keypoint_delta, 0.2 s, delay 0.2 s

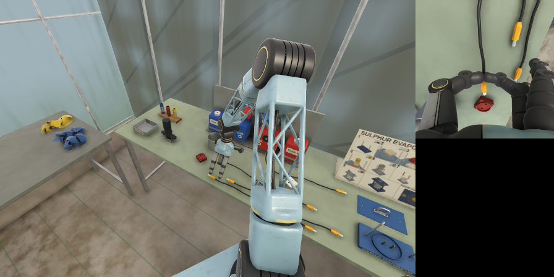R 97 800 709, -1 100 -2, -52 -2 -85, 0, tips 0 -13 157, 30 101 174, 0 5 160, -30 101 174. Base. Head -23 41. Camera 1704, 0 65 76, 100 0 0

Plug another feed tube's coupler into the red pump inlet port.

R501497500499501500499500500t500510494i500498501m500482488r500493503 B500500500
